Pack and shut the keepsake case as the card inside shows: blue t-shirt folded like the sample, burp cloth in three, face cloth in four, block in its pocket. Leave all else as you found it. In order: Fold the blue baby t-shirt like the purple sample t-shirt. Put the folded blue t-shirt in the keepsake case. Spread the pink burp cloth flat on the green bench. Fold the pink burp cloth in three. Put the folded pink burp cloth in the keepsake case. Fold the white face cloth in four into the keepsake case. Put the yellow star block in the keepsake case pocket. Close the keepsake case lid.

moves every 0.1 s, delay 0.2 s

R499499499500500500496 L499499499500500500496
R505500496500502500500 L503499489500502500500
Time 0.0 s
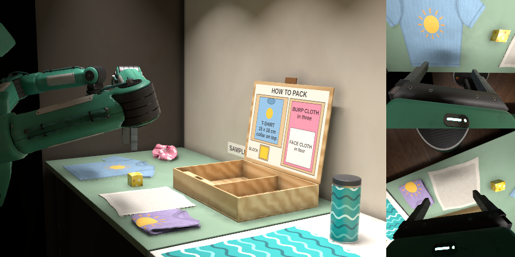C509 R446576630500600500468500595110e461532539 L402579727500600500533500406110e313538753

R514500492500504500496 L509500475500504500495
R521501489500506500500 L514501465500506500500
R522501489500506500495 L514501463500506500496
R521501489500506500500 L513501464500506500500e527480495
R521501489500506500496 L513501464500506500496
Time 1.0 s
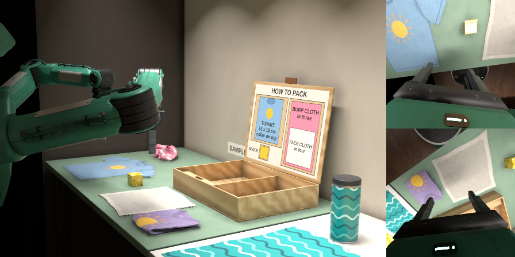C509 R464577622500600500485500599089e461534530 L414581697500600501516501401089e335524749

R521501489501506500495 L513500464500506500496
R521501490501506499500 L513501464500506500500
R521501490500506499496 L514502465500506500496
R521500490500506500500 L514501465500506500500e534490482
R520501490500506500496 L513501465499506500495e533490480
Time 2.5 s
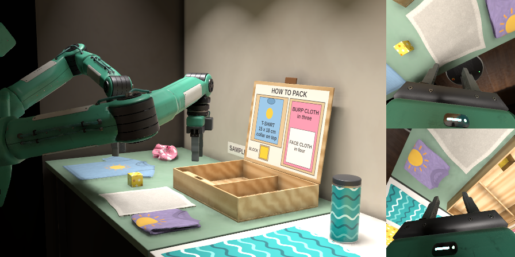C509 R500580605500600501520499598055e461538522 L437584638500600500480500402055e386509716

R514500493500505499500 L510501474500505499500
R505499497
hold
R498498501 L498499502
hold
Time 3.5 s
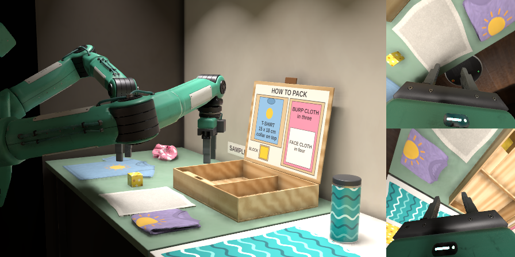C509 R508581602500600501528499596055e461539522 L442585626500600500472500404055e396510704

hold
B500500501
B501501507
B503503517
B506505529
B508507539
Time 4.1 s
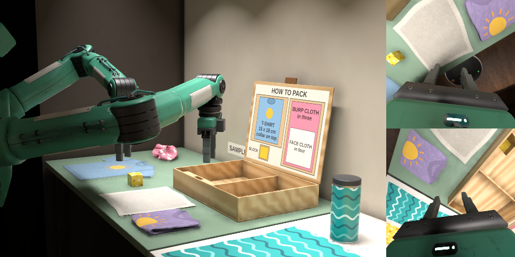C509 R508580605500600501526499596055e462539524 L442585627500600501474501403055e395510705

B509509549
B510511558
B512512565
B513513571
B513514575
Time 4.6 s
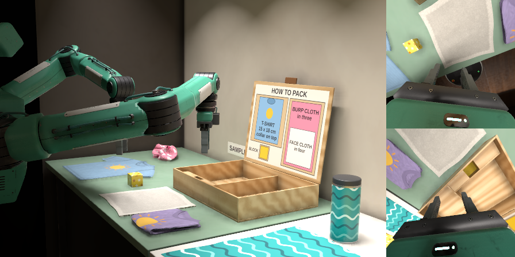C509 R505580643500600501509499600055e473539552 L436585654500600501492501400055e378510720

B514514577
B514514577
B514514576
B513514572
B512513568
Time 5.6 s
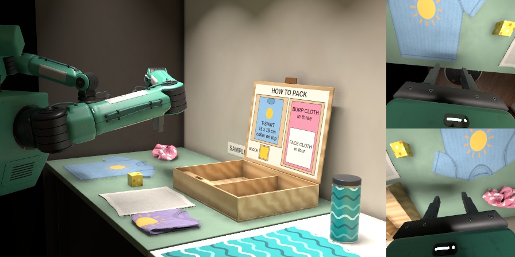C509 R461580742500600500459500591055e477539651 L395585718500600500541500409055e309510747

B502502512
hold
hold
R499520500 L500518498
R497541503500500500497 L498537497
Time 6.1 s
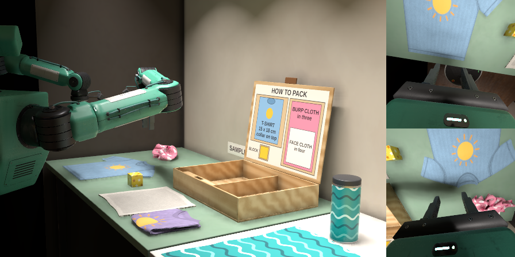C509 R450580754500600500452500588055e473539665 L387585725500600500548500412055e299510748

R497548504500500500497 L498543497e510519507
R497543503 L498539496500500500497e509516506
R497539501 L498534495e509517506
R497535501500499500500 L498531496e509517505
R497531502 L499528498e508515504
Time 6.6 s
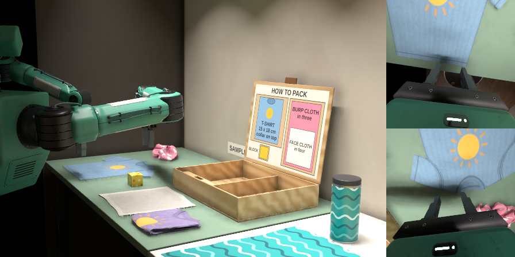C509 R450601756500600500452500588052e474548666 L387604723500600501548501412052e303517750

R498527501 L499525498499499500500e507514504
R498522500500500500497 L499520498
R499517500 L499517498
R499513500 L499513499
R499510499 L499510499
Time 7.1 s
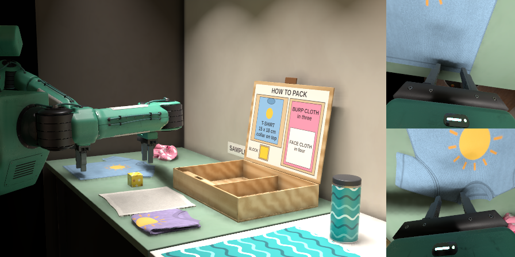C509 R449617757500600500451500587049e474555667 L387618722499600500549500413052e307524752

R499509499 L499509500
R499508499 L499508500
R499505500 L499505499
R499502500 L499503499500500500497
R499501499 L499502499500500500508
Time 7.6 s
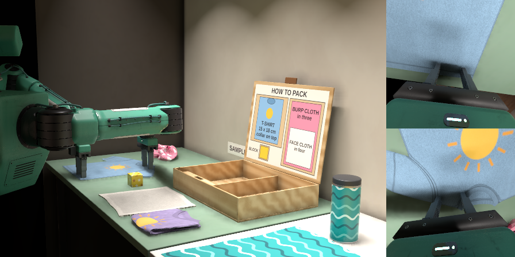C509 R449623757500600500451500587049e474559667 L387623722500600500549500413052e309528753

hold
L499502500
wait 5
R500501499500500500495 L499502500500500500495
hold
hold
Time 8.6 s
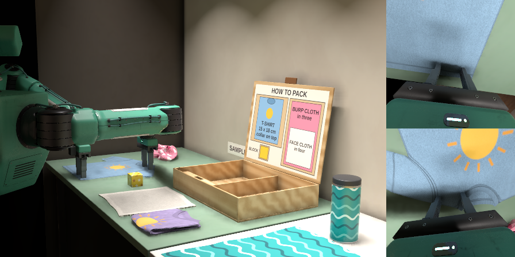C509 R449623757500600500451500587049e473559667 L387623722500600500549500413050e309528753

hold
R499501499500500499494 L499502499500500500494
hold
R500501499499500500500
hold
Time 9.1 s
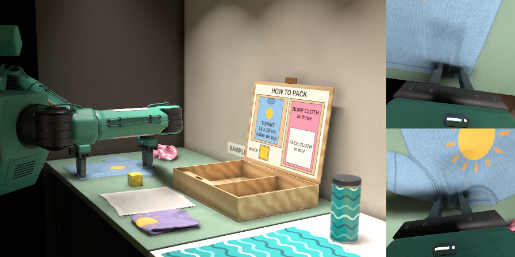C509 R449623757500600501451499587038e474559667 L387623722500600500549500413039e309528753

R499501499500500500495 L498502499500500500494
hold
hold
hold
R500501499499500500494 L499502500500500500494
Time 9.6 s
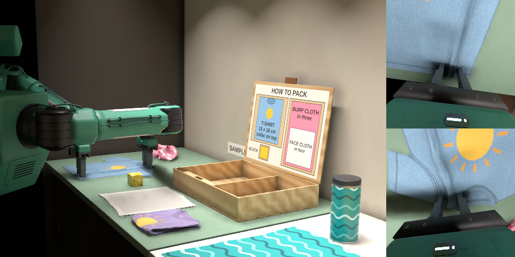C509 R449623757500600501451499587033e474559667 L387623722500600500549500413033e309528753

hold
hold
hold
R500501499500500499494 L499502499500500500494
hold
hold
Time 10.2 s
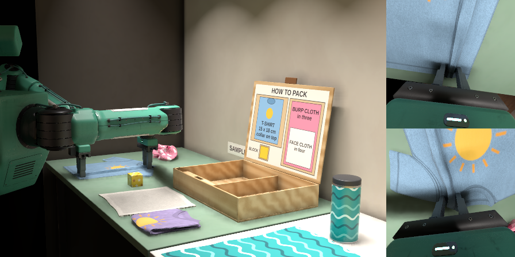C509 R449623757499600500451500587027e473559667 L387623722500600500549500413028e309528753

hold
R499501499500500500495 L498502500500500500495
hold
R500501499
L499502499
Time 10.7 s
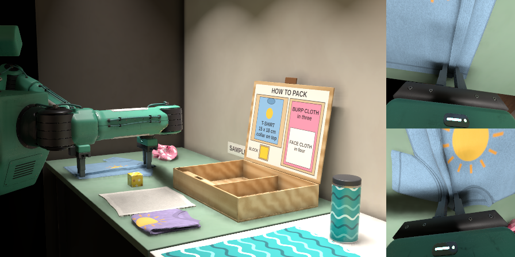C509 R449623757500600501451499587017e474559667 L387623722500600500549500413017e308528753

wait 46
R500501499499500500494 L499502499500500501494
hold
hold
hold
R499501499500500500496 L498502500500500500496
hold
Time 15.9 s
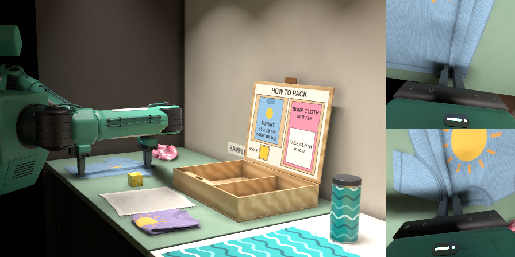C509 R449623757500600500451500587011e473559667 L387623722500600501549501413012e309528753

hold
hold
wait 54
R500494499 L499495499
R500486499 L498488499e497494499
R499481499 L499482499e496490498
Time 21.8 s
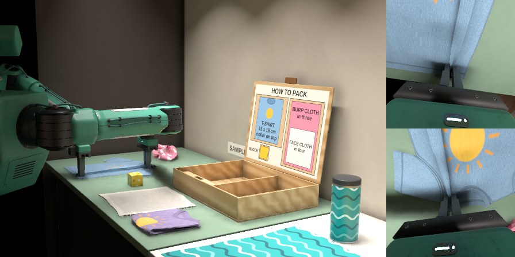C509 R449623757500600500451500587007e473559667 L387623722500600500549500413007e309528753

R499480498500500500495 L499480498e496490498
R500479497 L499480498e496491498
R500479498 L499479498e495491498
R499479498 L500479497e496492498
R499478497 L500479497e496492498
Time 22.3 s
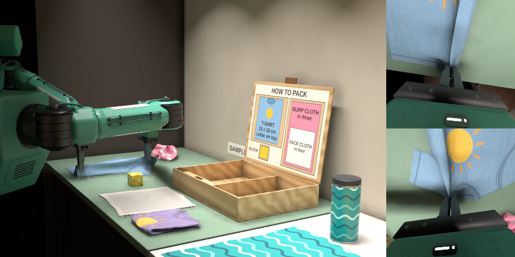C509 R449613756499600500451500587004e474555666 L387614722500600500549501413007e307523752

R500476497 L500477497e496490497
R501475496 L500475495e496491497
R501474494 L501474494e497490496
R502473492 L502474493e499489495
R503472492 L502473492e500488494
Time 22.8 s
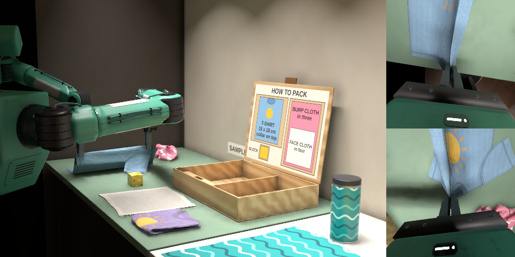C509 R450601755499600500451500587004e475549665 L387601720500600500549500413007e304517750

R503473491 L502473490e500488494
R503474490 L503474490e501489494
R503474490 L503475490
R503475491 L503477490
R504476490 L503477490
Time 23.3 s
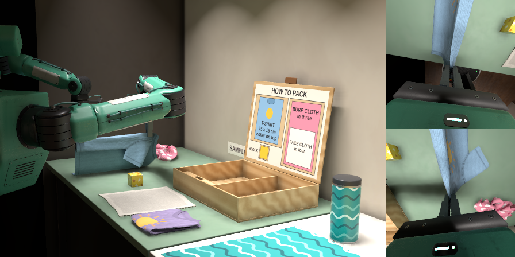C509 R452586750499600500451500587004e476543661 L389587715500600500549500413007e304510746

R504477490 L503477490
R503477490 L503478490
R503478489 L504479489e504490493
R504478489 L504478489e505490492
R505478488 L504478488e505491492
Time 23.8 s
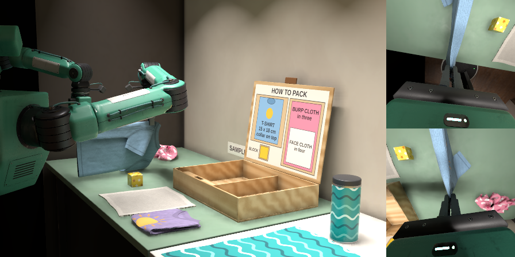C509 R454574745499600500451500587004e478538657 L391575710500600500549500413007e305504743

R504479488 L504479488e505493493
R504479488 L504479488e506493492
R505479487e502489491 L505480487e507492492
R505479486e501484489 L505480487e507493492
R505480486e500482488 L505480486e507493492
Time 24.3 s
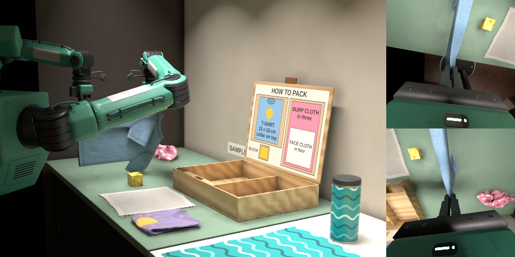C509 R457563738499600500451500587004e480533652 L394563704500600500549500413007e308499738

R505480486e500486489 L505482486e508494491
R505480486e500486488 L505482486e508493491
R506482486e500485487 L506482485
R506481485e500486487 L506482485
R506482484e500488487 L506483485
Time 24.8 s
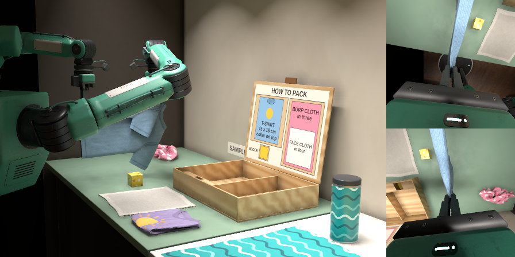C509 R460552731499600500451500587004e480524644 L398553696500600500549500413007e311494732

R506484485e500488487 L506484485
R503490490e499492492 L503490490
R500496496
hold
hold
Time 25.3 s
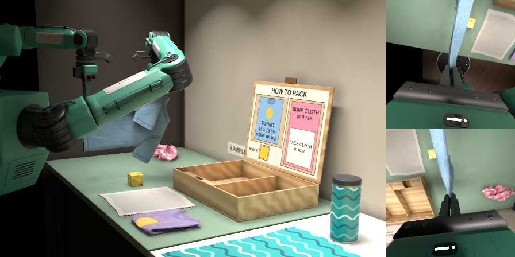C509 R464545724499600500451500587004e480517637 L401546689500600500549500413007e316490727

hold
hold
R498498499 L497499498
R497498500
L497498499
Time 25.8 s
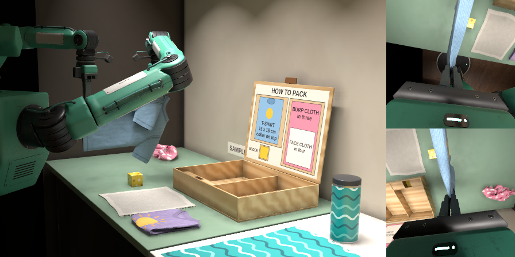C509 R464545724499600500451500587004e480517637 L401546690500600500549500413007e316490727

hold
hold
hold
hold
hold
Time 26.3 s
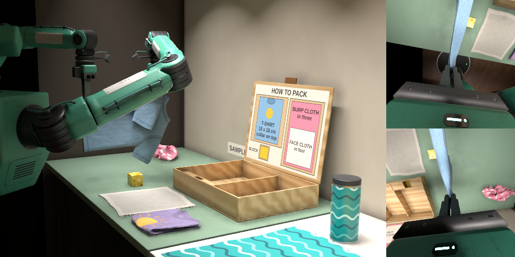C509 R463545724499600500451500587004e480517637 L401546689500600500549500413007e315490727

hold
hold
hold
hold
hold
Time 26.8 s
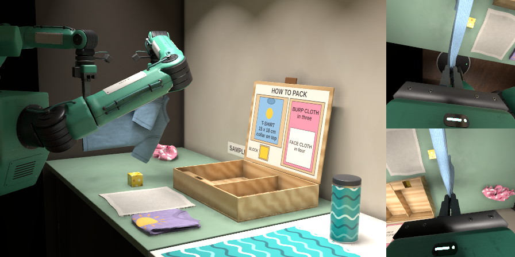C509 R463545724499600500451500587004e480517637 L401546689500600500549500413007e315490727

hold
hold
hold
hold
R499500500 L498501500
R498508500 L498509500
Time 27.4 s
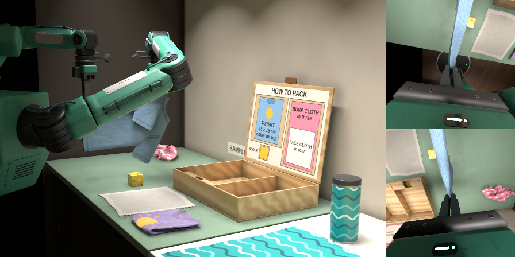C509 R463545724499600500451500587004e480517637 L401546689500600500549500413007e315490727

R498517501 L497517501
R497520502 L497520503
R496519503 L496520504
R496519504 L495519504e500506507
R495519506 L495519504e499506507
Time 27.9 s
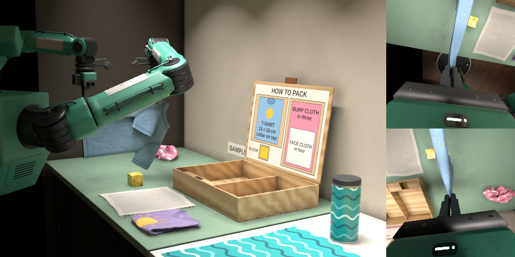C509 R463552725499600500451500587004e481520637 L400552690500600500549500413007e316492729

R494518508 L494519507e497508509
R492518510 L492518511e495509510
R490517514 L490517514
R488517517 L488517516
R488517518 L487518518
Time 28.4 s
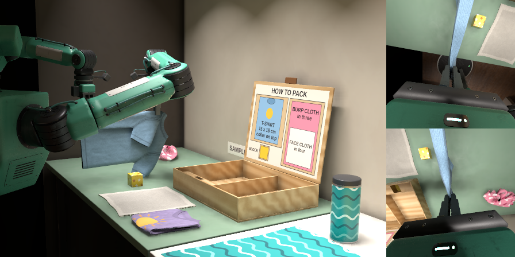C509 R460564730499600500451500587004e482524640 L397564695500600500549500413007e314496733

R488518518501500499500 L488518518
R488519518 L488519518
R488520519 L487520519e488511511
R488520519e490506521 L487520519e487511511
R487520520 L487520520e488513512
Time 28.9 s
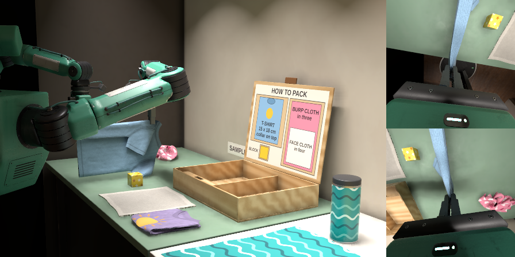C509 R454574740500600500451500587004e479527650 L392575705500600500549500413007e308502740

R486520520 L487521520e487514513
R486521520 L486522521e487514512
R487522521 L486522521e486514511
R486521522 L486521521e486515511
R486521521 L486521521e487515510
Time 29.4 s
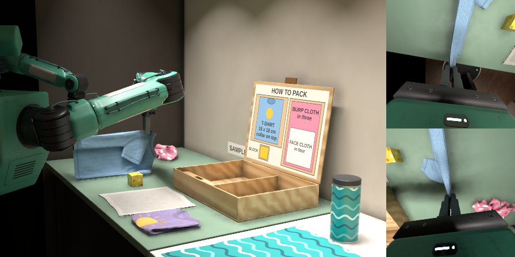C509 R448586752500600500451500587004e474531661 L385587717500600500549500413007e301508746

R486521521 L486521521e487516510
R486522522 L486523522500500500500e487515509
R486523523 L486523523
R485523524 L485523523
R485524524 L485524524
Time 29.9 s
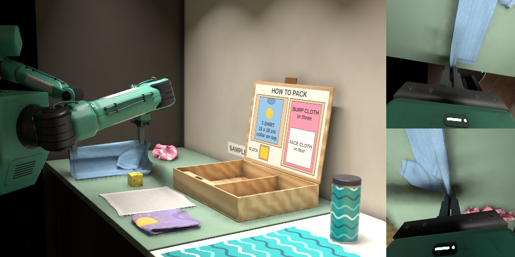C509 R441599764500600500451500587004e466537673 L378600730500600500549500413007e293516751

R485523524 L485524524
R483523526 L482524527
R482521525 L480523526
R499491494 L496498502 B500501500
hold
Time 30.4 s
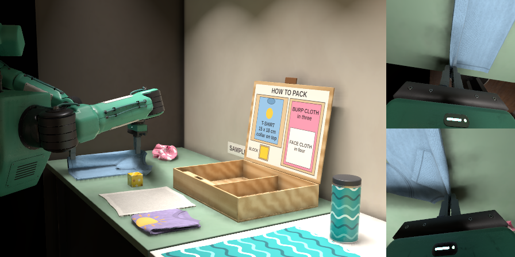C509 R435612776499600500452499588004e454547686 L374609738499600501548501412007e287523755

B500501500
L497498506 B500500500
L496497507 B500500499
R495497503 L495500503500500499500 B500500500
hold
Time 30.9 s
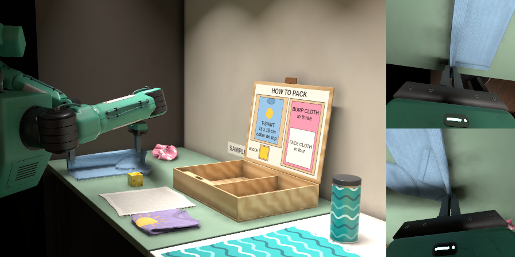C509 R437609773499600501451499587004e455545684 L374610737499600501546501411007e286523755

L494502504
L497500503
L497500503
hold
L497501503e506495498
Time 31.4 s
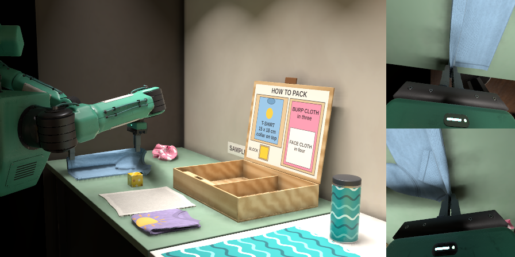C509 R436608773500600501451499587004e455545684 L374609736500600502546502411007e287523755

Le507491496
L498499503500500500500e507485494
Le509483493
R499498500 L499499500
R502493494 L502494495 B500500501
